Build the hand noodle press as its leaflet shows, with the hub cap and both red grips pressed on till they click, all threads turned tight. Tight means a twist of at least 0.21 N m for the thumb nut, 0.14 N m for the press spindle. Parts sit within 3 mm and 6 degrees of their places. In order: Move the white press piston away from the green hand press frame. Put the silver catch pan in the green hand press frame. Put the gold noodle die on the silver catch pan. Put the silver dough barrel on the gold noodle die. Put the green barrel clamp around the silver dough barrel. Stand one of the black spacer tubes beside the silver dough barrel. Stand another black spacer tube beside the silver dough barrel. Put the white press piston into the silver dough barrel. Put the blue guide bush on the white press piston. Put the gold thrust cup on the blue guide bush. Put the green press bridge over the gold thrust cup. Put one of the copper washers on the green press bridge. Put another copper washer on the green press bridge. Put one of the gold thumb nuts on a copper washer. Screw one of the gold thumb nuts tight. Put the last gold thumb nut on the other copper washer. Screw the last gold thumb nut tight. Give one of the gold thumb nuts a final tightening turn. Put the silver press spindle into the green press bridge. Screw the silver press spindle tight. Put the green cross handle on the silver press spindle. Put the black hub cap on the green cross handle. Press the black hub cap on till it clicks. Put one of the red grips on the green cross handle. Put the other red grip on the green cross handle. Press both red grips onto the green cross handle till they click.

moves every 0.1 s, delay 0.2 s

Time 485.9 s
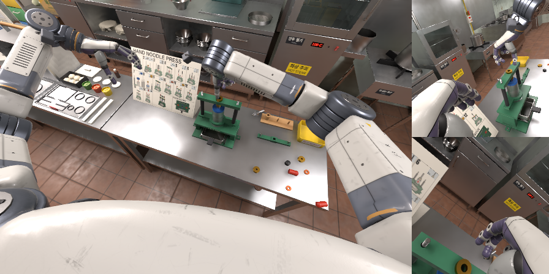C558 R515612374501600501536499593051t515509626i522587627m505563616r490540566l478539560e577575307 L428593374539590479415526454090t515506624i520401625m504401625r488401621l472401605e382576298 E509558

Ri496508498
Rm501498493
Rm501500495
R501499499i500499500
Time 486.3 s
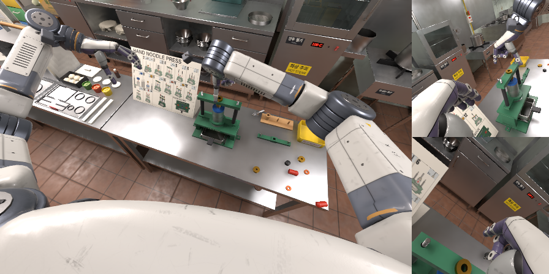C558 R515612374501600501536499593071t515488623i515605624m506543578r490540566l478539560e577575307 L428593374539590479415526454090t515506624i520401625m504401625r488401621l472401605e382576298 E509558

R505498495500499500500
R511496490500497500500t500503501i500497501e517497496
R520493481500494500500e531497491
R527490474500492500500t500504501i500496501e539497487
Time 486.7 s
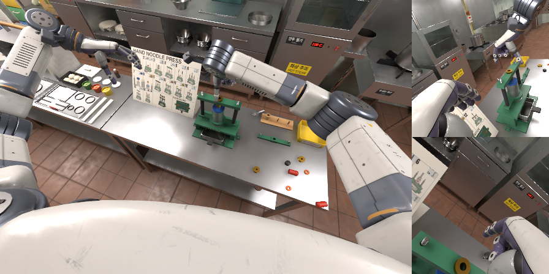C558 R517611372501600501534499594070t515489623i515604624m507544575r490540566l478539560e580575306 L428593374539590479415526454090t515506624i520401625m504401625r488401621l472401605e383576297 E509558

R531490469499492500500t500501500i500495501e543498483
R531491469499492500500t500507502i500488502m500500499r500500499l501501499
R530492471499492500500t500504500i500497500m499500500r501500500l501500500
R528493472499492500500t500508501i500494501m500500499r500500499l500500499
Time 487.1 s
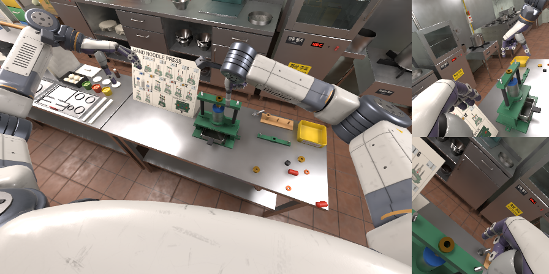C558 R527608361501600501525499597062t515493624i515597626m507544574r490540566l479539560e595574300 L428593374539590479415526454090t515506624i520401625m504401625r488401621l472401605e382576298 E509558

R527494473499492500500t500518502i500485501m500500497r500500498l500500498
R527495474499492500500t500502499i500497499m500500501r500500501l500500501
R526496475499492500500i500502499m500500501l500500501
R525497476500493500500t500494498i500505496m500500502
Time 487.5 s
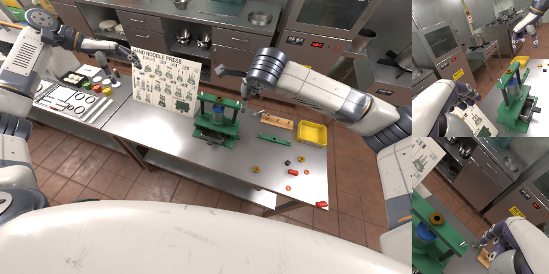C558 R537606352501600501516499599044t515506626i515585627m506544572r490540564l479539558e605574294 L428593374539589479415526454090t515506624i520401625m504401625r488401621l472401605e382576297 E509558

R524498476500493500500t500501499
R524499477500493500500t500505496i500496494
R523499477499493500500t500506494e527493470
R523500477499494500500t500508499i500494500m500500499r500500499l501500499e526492469
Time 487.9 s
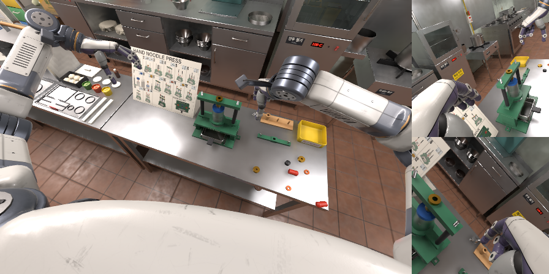C558 R547604342501600501505499600047t515504624i515588622m506544574r490540566l478539560e619573281 L428593374539590479415526454090t515506624i520401625m504401625r488401621l472401605e382576298 E509558

R523499478499494500500t501517499i501484497m500500497r500500497l501500498
R522500478499494500500t500502496i500497493m500499500r499500500l501500500
R522500479500494500500t500497493m500500501r500500501l500500501
R523501478500494501500t499494492i499505493
